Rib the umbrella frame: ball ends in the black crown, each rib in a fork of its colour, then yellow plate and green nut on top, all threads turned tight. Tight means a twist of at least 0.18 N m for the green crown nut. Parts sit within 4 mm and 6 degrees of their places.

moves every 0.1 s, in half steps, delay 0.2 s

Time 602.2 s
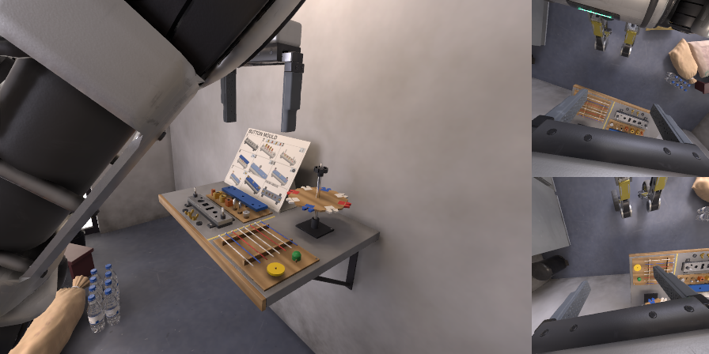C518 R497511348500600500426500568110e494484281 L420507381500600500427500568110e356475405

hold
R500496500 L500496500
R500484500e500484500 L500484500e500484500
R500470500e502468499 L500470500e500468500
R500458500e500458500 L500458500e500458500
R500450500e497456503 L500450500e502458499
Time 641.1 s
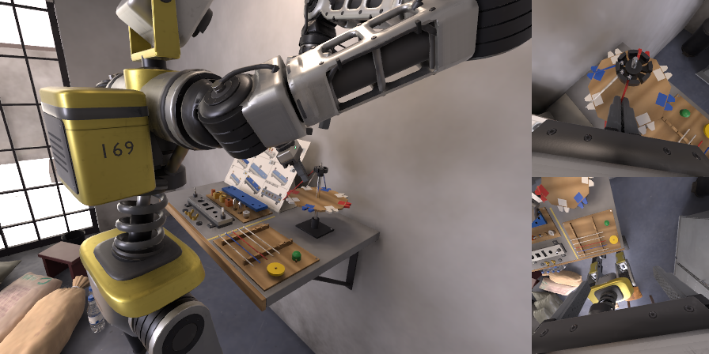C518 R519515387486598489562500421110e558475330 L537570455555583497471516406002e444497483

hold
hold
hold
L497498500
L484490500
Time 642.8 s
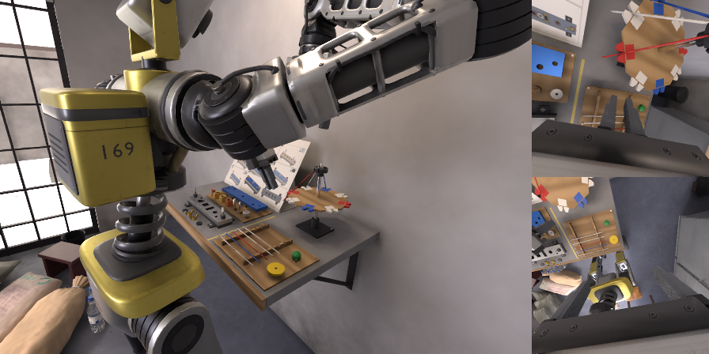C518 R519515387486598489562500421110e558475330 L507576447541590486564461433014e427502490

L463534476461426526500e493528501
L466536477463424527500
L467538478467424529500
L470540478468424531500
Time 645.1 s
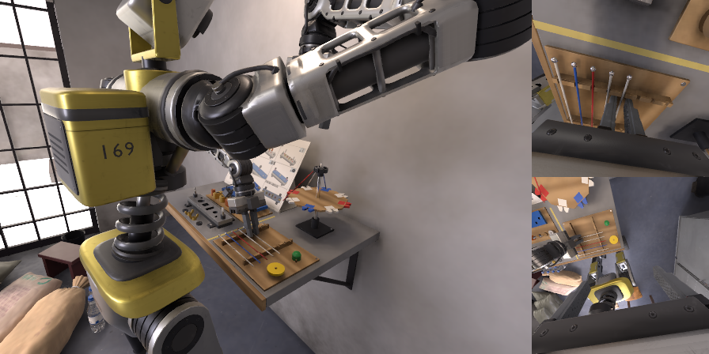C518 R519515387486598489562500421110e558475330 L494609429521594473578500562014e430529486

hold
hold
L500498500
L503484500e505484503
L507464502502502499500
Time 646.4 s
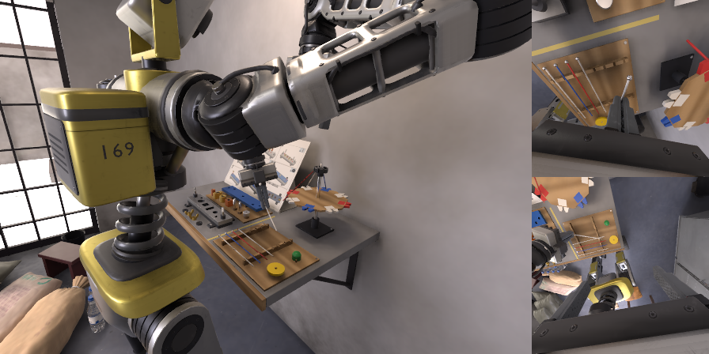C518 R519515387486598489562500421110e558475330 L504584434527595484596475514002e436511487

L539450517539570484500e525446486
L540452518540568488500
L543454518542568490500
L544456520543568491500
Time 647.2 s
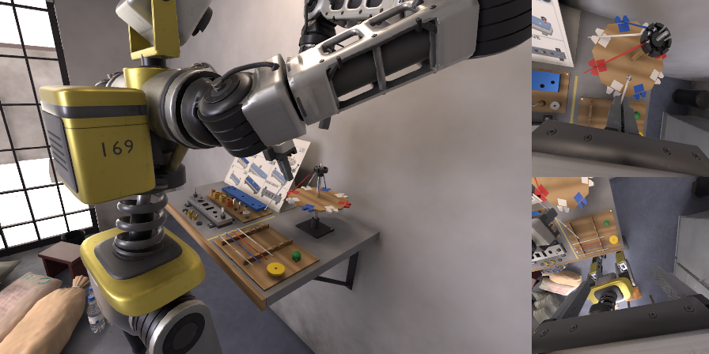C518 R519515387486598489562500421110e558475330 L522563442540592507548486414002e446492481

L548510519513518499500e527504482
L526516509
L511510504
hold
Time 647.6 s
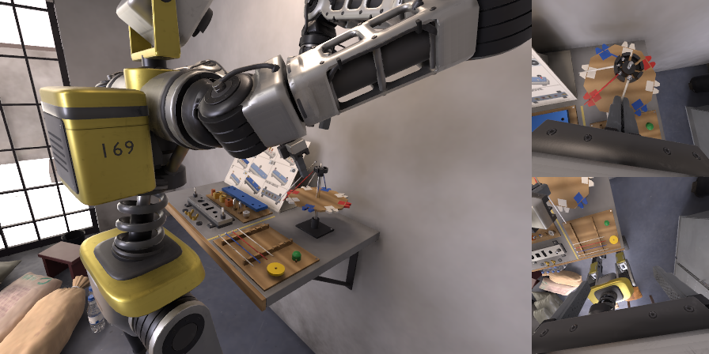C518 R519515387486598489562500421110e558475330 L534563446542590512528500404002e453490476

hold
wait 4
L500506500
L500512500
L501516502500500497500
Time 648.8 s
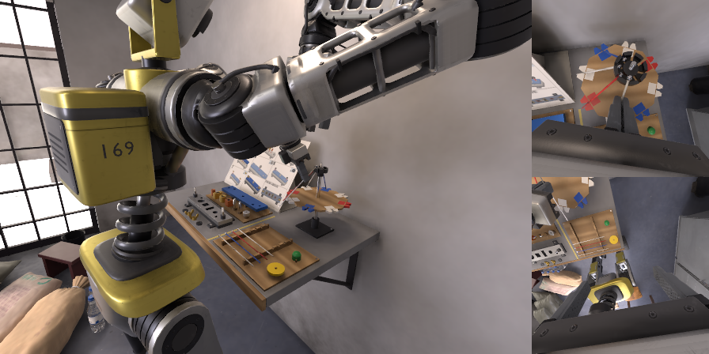C518 R519515387486598489562500421110e558475330 L535567446544589513528500404002e454493476

L501506502501500492500
hold
hold
hold
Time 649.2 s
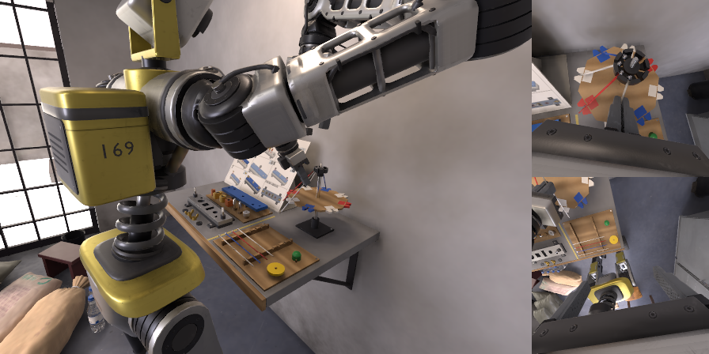C518 R519515387486598489562500421110e558475330 L536569447550585514528500404002e453495477

L500500500500500500512
hold
hold
hold
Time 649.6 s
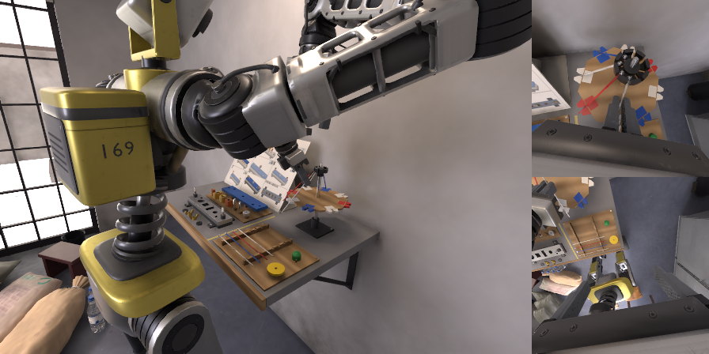C518 R519515387486598489562500421110e558475330 L536569447551585514528500404014e453495477

L492496497
L478488493
L454486487494494500500
L425492478483484499500e454492527
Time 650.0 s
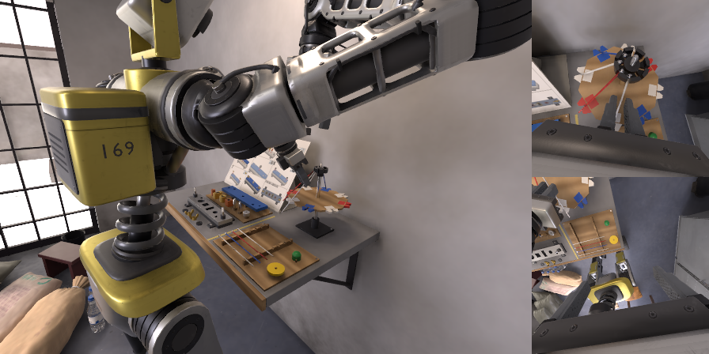C518 R519515387486598489562500421110e558475330 L534569446551585514528500404014e453495477

L411506474467470499500e440506534
L415518476452456500500
L426526477440446502500
L433528479437440504500
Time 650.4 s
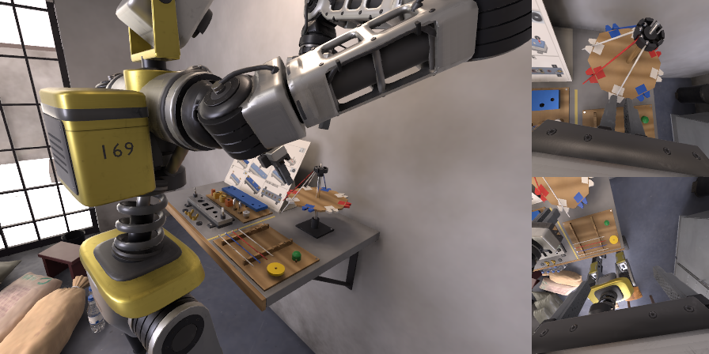C518 R519515387486598489562500421110e558475330 L518568442550587507543483411014e443494483

L436534479437440507500e430558524
L436536479440440510500e429552517
L438538478441442515500
L441540478439442519500
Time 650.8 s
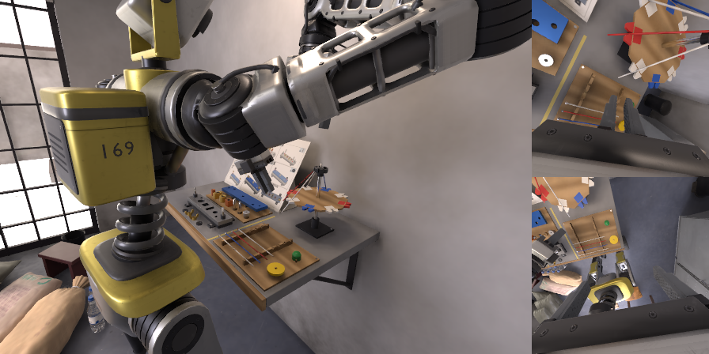C518 R519515387486598489562500421110e558475330 L503575437547587488576453455014e428506490

L441540478439442522500
L442542476442442525500e432542496
L446546475442444527500e444536491
L449550473443446532500e450536488
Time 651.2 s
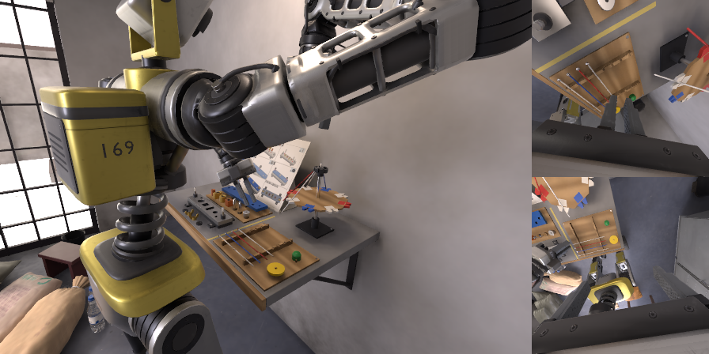C518 R519515387486598489562500421110e558475330 L490584432544584469590458514014e411518491

L455556470451454529500e464538486
L465564464464468523500e482544486
L481558466478482514500e501540489
L496540477491492505500e509528492
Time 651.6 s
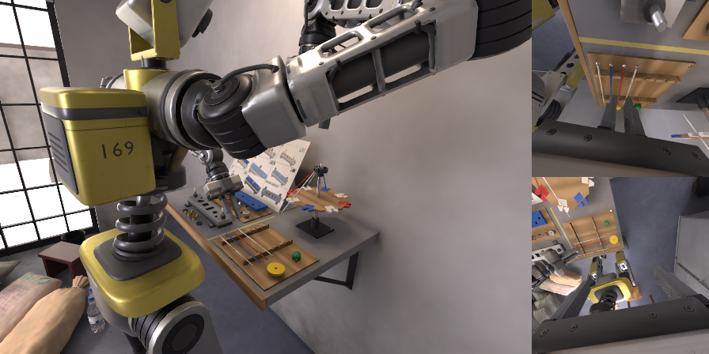C518 R519515387486598489562500421110e558475330 L480595426541578453581492558014e400526489

L502522487498498501500
hold
hold
hold
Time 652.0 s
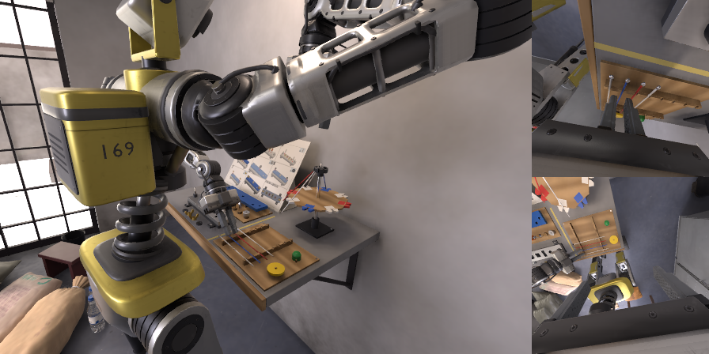C518 R519515387486598489562500421110e558475330 L478603421540576450578500563014e401533487

L500500500
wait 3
L509514489
L517526480
L517526480
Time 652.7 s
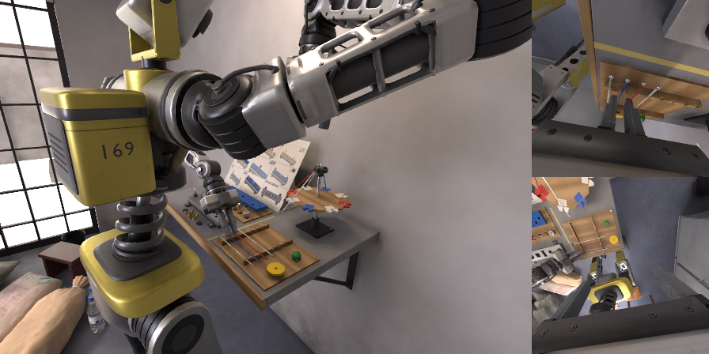C518 R519515387486598489562500421110e558475330 L479603421540577450578500562014e401533487

L512520487
L506512492e501520492
L502504496500500500486e492516491
hold
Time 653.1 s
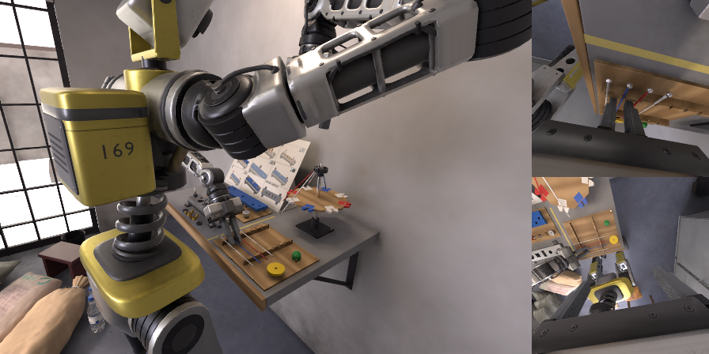C518 R519515387486598489562500421110e558475330 L482608417540577450578500562014e406538485

hold
hold
L501498502
L504484502
L510464502
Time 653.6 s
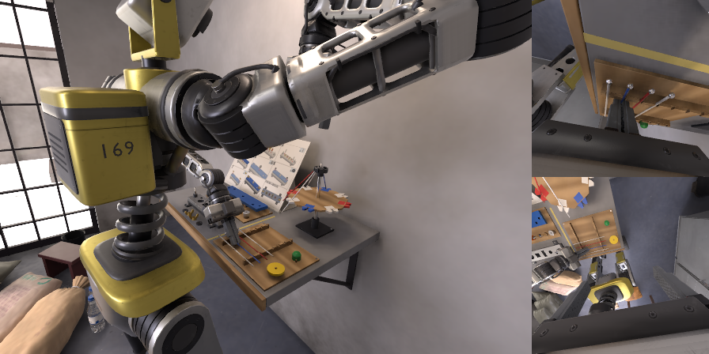C518 R519515387486598489562500421110e558475330 L482609417540576450578500562002e405540484

L527438506505506496500
L546418510513514491500e541460520
L560416514526530485500
L567422516538546477500
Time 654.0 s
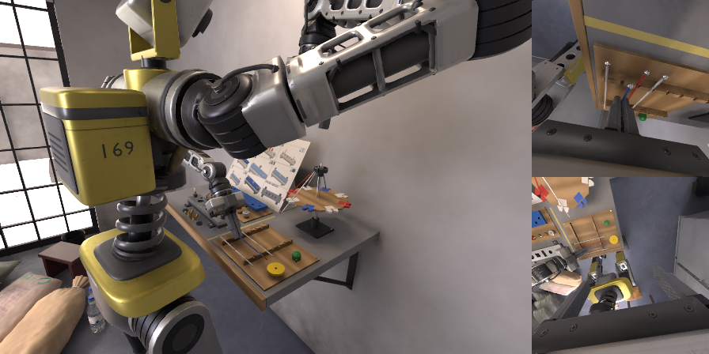C518 R519515387486598489562500421110e558475330 L485601418540577450579498561002e406537485

L570430516544554475500
L571436517546556473500
L572440519545558476500e578434495
L574442520545560479500
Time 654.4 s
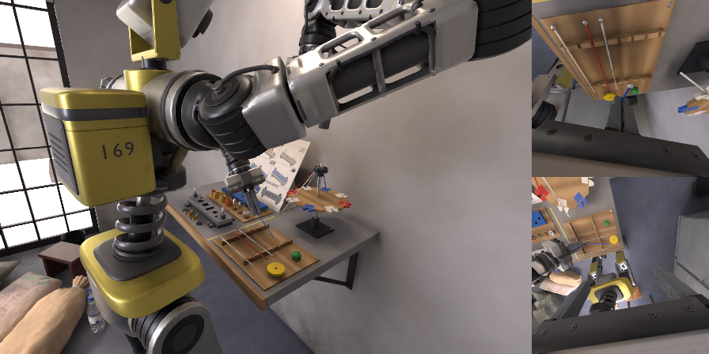C518 R519515387486598489562500421110e558475330 L499584421539583459591472530002e422526489

L576446523545562482500
L578448525545562482500
L580452528545562484500
L583460531542558487500
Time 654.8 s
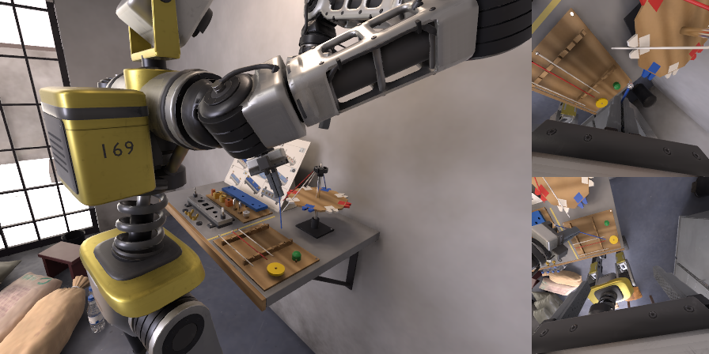C518 R519515387486598489562500421110e558475330 L515571425537588471587456476002e439512486

L583476537530544492500
L574494539520528496500
L547510533510514496500
L524516521
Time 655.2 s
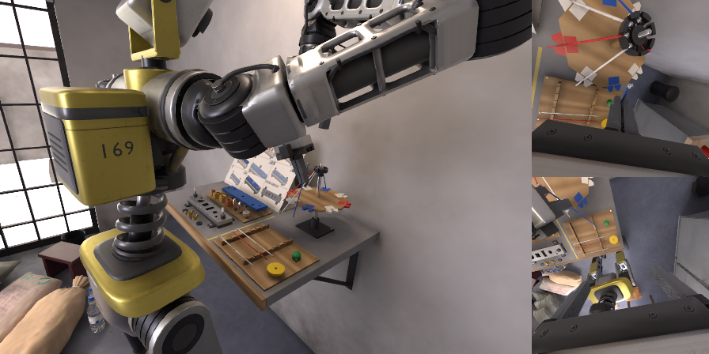C518 R519515387486598489562500421110e558475330 L533563432535592482563463432002e452505479

L508512512
hold
L500502500
hold
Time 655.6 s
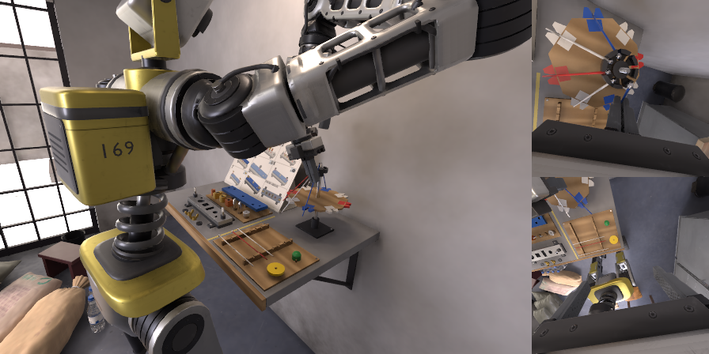C518 R519515387486598489562500421110e558475330 L540565437535592484558465427002e456507477

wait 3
L500506500
L500512500
L501518502503500500500
L501518502504500499500
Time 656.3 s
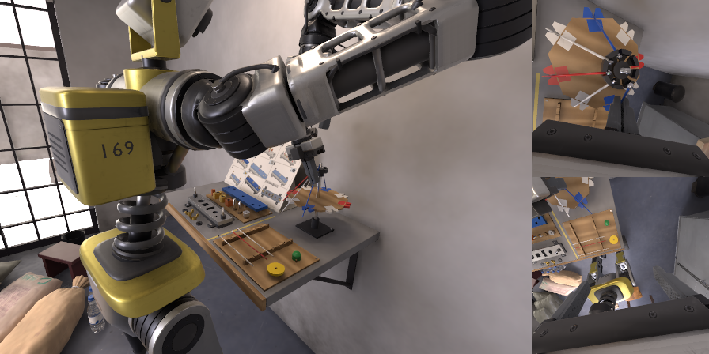C518 R519515387486598489562500421110e558475330 L540565437535592484558465427002e456507477

L503516503507500496500
L501514504510500494500
L501510504510500494500
L501506504507500496500
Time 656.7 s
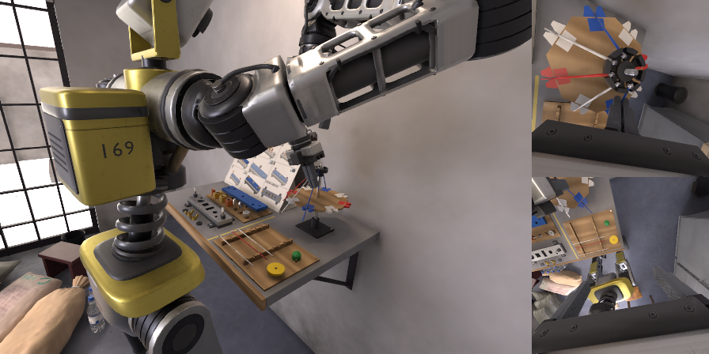C518 R519515387486598489562500421110e558475330 L540569437536592487558467426002e456508476

hold
hold
hold
L500500500500500500512
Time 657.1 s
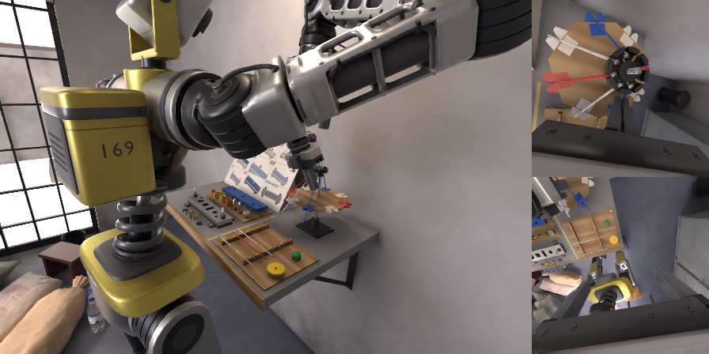C518 R519515387486598489562500421110e558475330 L541571438539592492557469424002e456508476

hold
hold
hold
L496494498
L487480498
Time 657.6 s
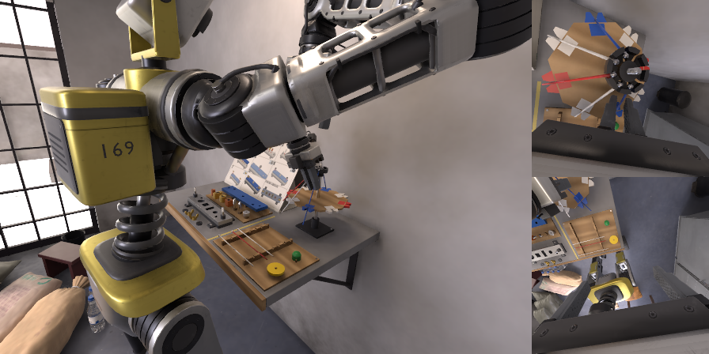C518 R519515387486598489562500421110e558475330 L541571438539592492557469424014e456508476

L470460502
L448440514e457458527
R495506504499498498460 L434428531
R488518513500498497460 L430428548
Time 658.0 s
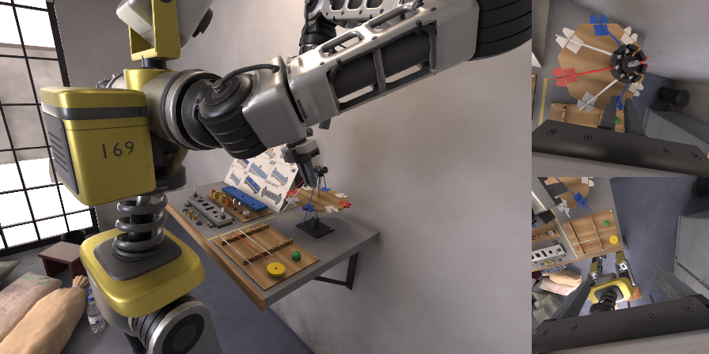C518 R519515387486598489562500421110e558475330 L536565438539592492557469424014e454505478

R478540527502492499460 L427434562
R468564542503480500460 L426440570
R461580553504464499463 L429442573
R458586555506450498500e501506592 L427446575
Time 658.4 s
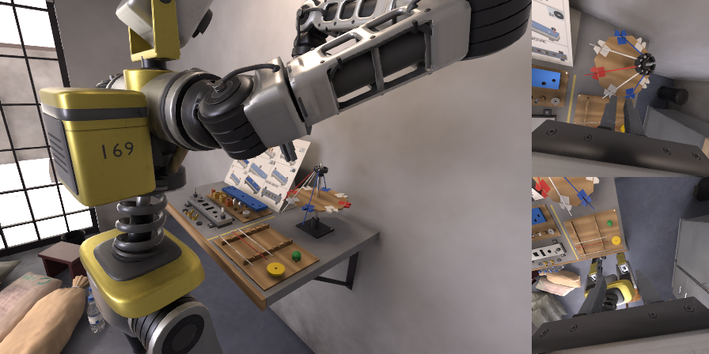C518 R516521391487599489566500425036e559475334 L520549450540591492557469424014e437497486

R457588554506440498500e493512602 L429452571
R458590553503436497500e490524607 L435458560
R461590553503436497500e485534607 L449468545
R461590553504438499500e478542602 L467478529
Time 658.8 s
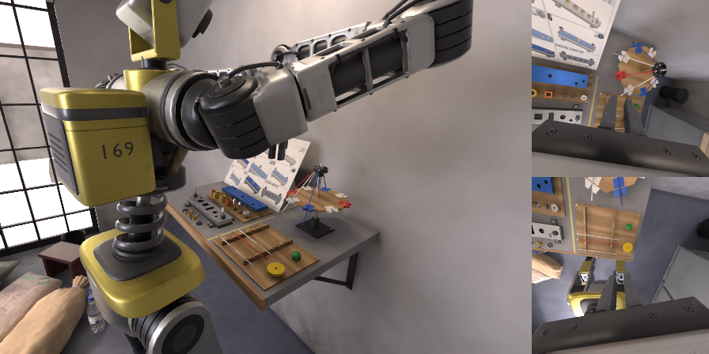C518 R506540403494599488590500456014e559477354 L505538465540591492557469424014e416494490

R461592550502438499500e471546597 L482490516
R463592549500436497500e464550593
R466594549499436498500e456552586
R467594547499438498500e455558576
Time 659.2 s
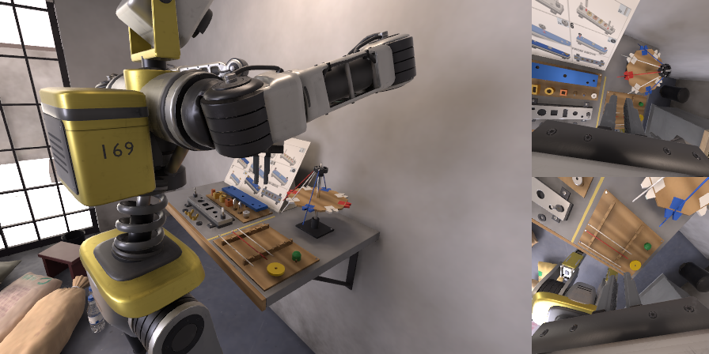C518 R498560414501599487600499502014e554485377 L498534471539592492557469424014e407494491

R467596545497440500500e453562568
R469600543496442498500 L500500500
R475600535496454498500
R483592526499472498500
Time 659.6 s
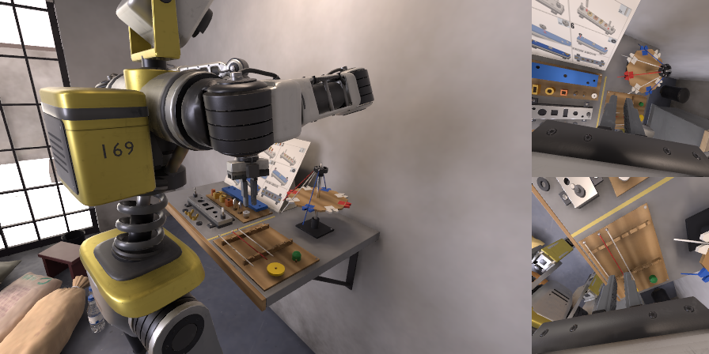C518 R490581424508599486588500547014e544498394 L499534471539592492557469424014e407494491

R492574515500486500500
R497550505
R501526502
hold
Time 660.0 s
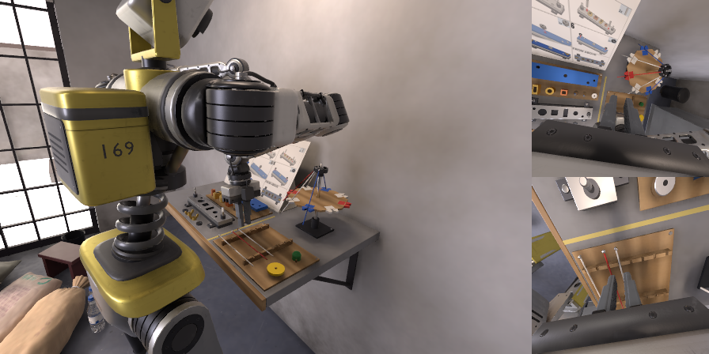C518 R487600429511598486578500563014e535511403 L499534471539592492557469424014e407494491

R502502499
R500500500
hold
hold
hold
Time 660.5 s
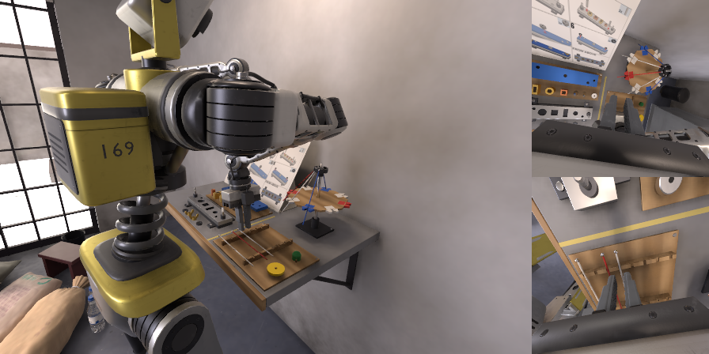C518 R487602429511598487578500563014e535513403 L499534471539592492557469424014e407494491

hold
R508518493
R512534487
R511534488
R508526493
R503514497
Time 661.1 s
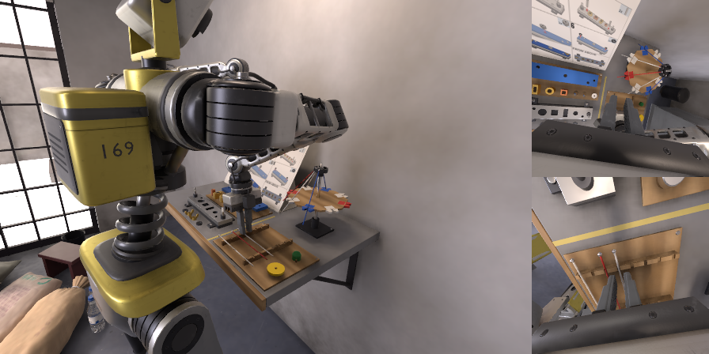C518 R488605427511598487578500563014e535515402 L499534471539592492557469424014e407494491

R502506499500500500486
hold
R500500500
hold
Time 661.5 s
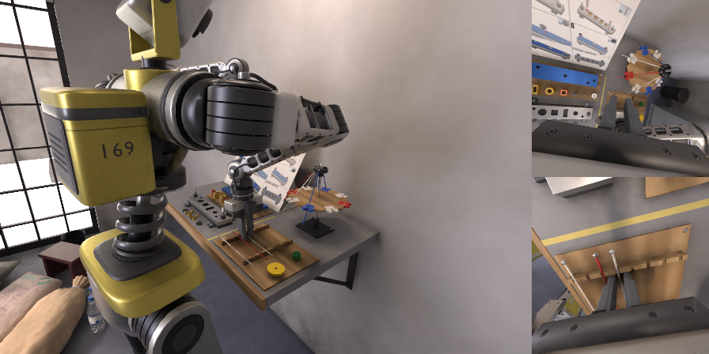C518 R489609426511598487578500563003e536517402 L499534471539592492557469424014e407494491

R500498500
R503484500
R510462499
R527434500503498503500
R544412501505496506500
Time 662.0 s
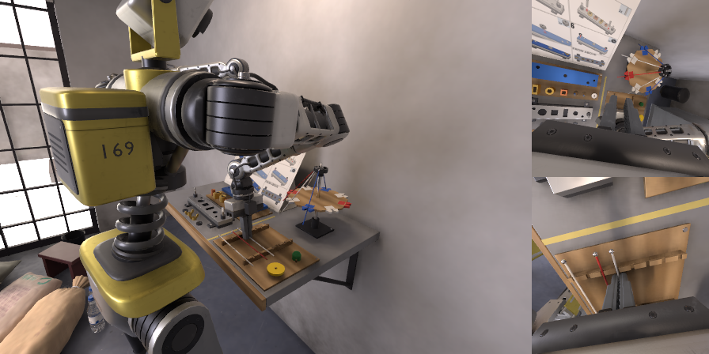C518 R490608426511598487578500563002e536516401 L499534471539592492557469424014e407494491

R556402504511490512500
R565402507516482518500
R572406512524476524500
R574412515528472529500
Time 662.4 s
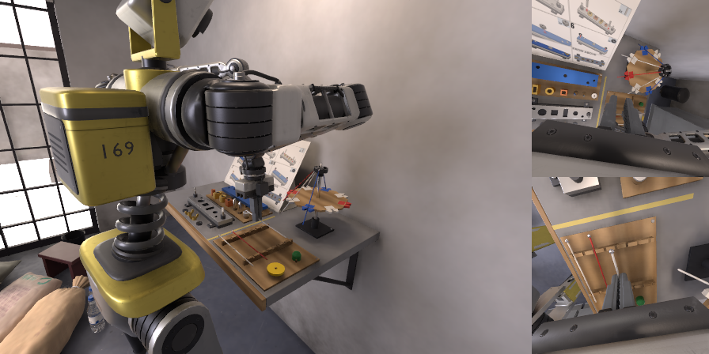C518 R498590427507599492575500566002e547504392 L499534471539592492557469424014e407494491

R577416518531470526500e556482373
R582418521532470525500e540494382
R585422527537472524500
R589428528538472522500
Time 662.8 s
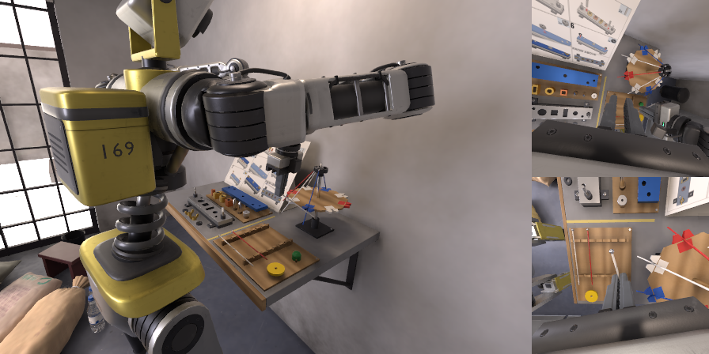C518 R514570430487598512561498579002e562497366 L499534471539592492557469424014e407494491

R593436533538472519500
R595442542540472518500
R597456550541474517500
R599472555543476516500
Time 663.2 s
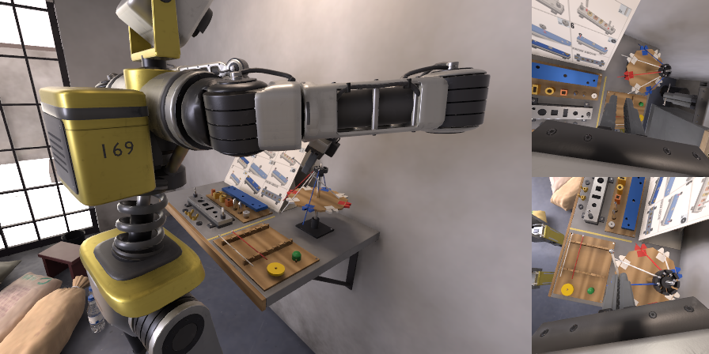C518 R534554436466588534544483588002e566501347 L499534471539592492557469424014e407494491

R589504562540480513500
R575536564538484510500
R539564548527490506500
R502576527514496501500
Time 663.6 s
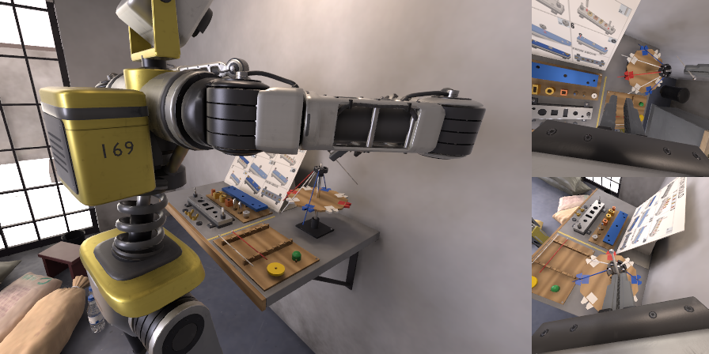C518 R555548447449569551532461586002e566510350 L499534471539592492557469424014e407494491

R484560509e497526508
R483536499502498499500e500508500
R490516498e500504497
hold
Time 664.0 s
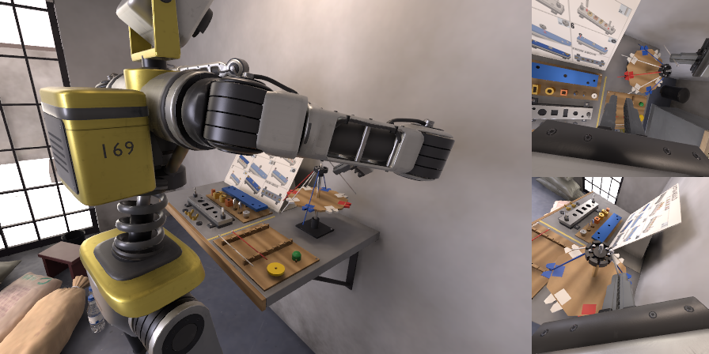C518 R559561454444560557530451582002e564521356 L499534471539592492557469424014e407494491

hold
hold
R500500500
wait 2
R501504502
R500510503498502501500
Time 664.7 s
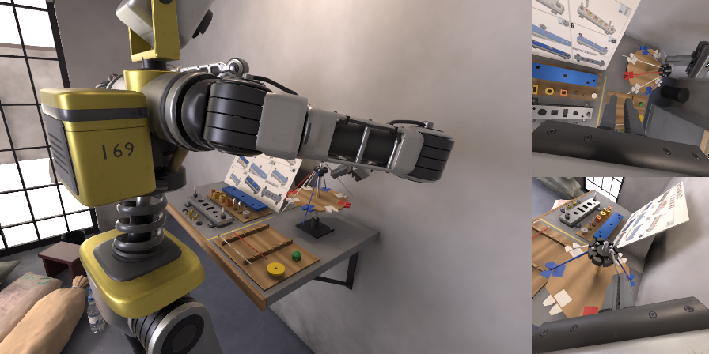C518 R557563454444561557529450582002e564521356 L499534471539592492557469424014e407494491

R498516501
R499518498498500504500
R499518498498500510500
R496514498496500511500
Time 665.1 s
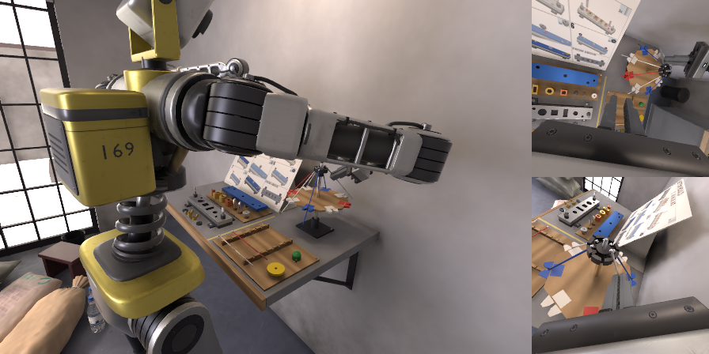C518 R557566454444560557530451582002e564522356 L499534471539592492557469424014e407494491

R496510498498500510500
R497506500498500507500
R499504498498500504500
R500500500
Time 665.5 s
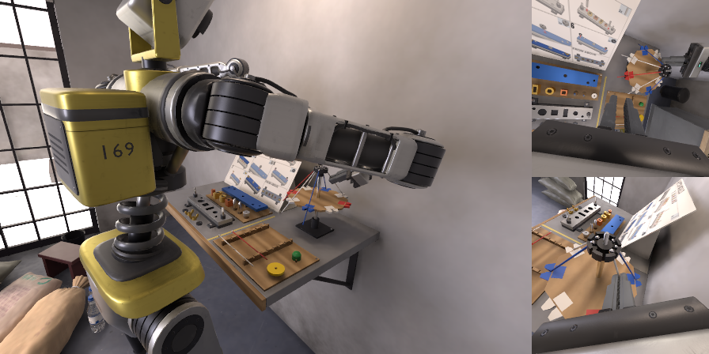C518 R557569454439557556534455583002e563525358 L499534471539592492557469424014e407494491

hold
hold
R500500500500500500512
hold
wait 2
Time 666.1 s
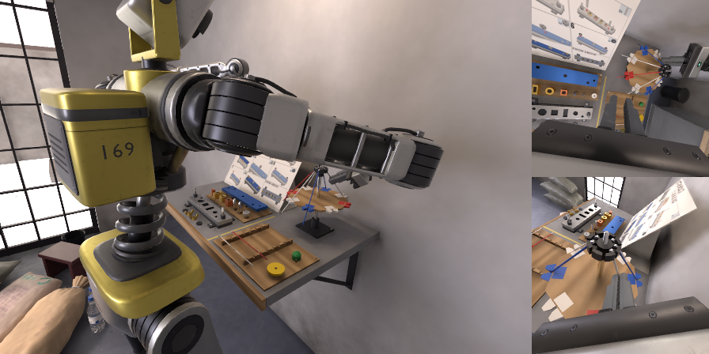C518 R556569454439557555534456583006e563525358 L499534471539592492557469424014e407494491

R507496496
R519488488
R525472470499500498500
R522456443495502497500
